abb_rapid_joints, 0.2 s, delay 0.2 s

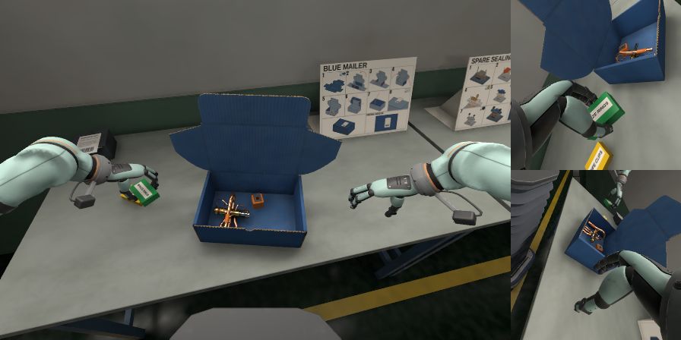R joints 25 88 -29 122 123 -61 -22, 363 -276 1011, 0 0 -100, 34 94 0, 66, tips 12 0 105, 18 78 106, 3 79 105. L joints 23 76 -23 117 99 -65 12, 424 291 997, 0 0 -100, -73 69 0, 40, tips 13 -12 104, 17 -64 105, 3 -65 105. Torso joints 316. Base. Head 0 45. Camera 103 0 1443, 66 0 -75, 0 -100 0
T_ROB_R: MoveAbsJ [24.7,87.6,-29.0,122.1,122.6,-60.7,-22.2], vmax, fine, tool0;
T_ROB_R: g_MoveTo 65.7;
T_ROB_R: Set_thumb [12.4,0.1,104.6];
T_ROB_R: Set_index [17.7,78.1,105.5];
T_ROB_R: Set_middle [3.4,78.7,105.2];
T_ROB_L: MoveAbsJ [22.7,76.0,-22.5,117.3,98.6,-65.2,11.9], vmax, fine, tool0;
T_ROB_L: g_MoveTo 39.9;
T_ROB_L: Set_thumb [12.8,-12.2,104.4];
T_ROB_L: Set_index [17.3,-64.5,105.4];
T_ROB_L: Set_middle [3.0,-64.8,105.4];
Set_torso [315.8];
Set_base [0.0,0.0,0.0];
Set_head [0.0,45.0];

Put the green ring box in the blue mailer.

T_ROB_R: MoveAbsJ [24.5,87.7,-28.9,122.2,122.7,-60.5,-22.4], vmax, fine, tool0;
T_ROB_R: g_MoveTo 65.5;
T_ROB_R: Set_thumb [12.7,0.5,104.4];
T_ROB_R: Set_index [17.6,77.4,105.4];
T_ROB_R: Set_middle [3.5,78.7,105.1];
T_ROB_L: MoveAbsJ [36.8,63.8,-33.5,118.5,96.3,-73.4,15.9], vmax, fine, tool0;
T_ROB_L: g_MoveTo 25.2;
T_ROB_L: Set_thumb [13.8,-25.2,102.5];
T_ROB_L: Set_index [17.0,-55.0,104.0];
T_ROB_L: Set_middle [3.2,-59.5,104.3];
Set_base [0.0,-0.1,0.0];
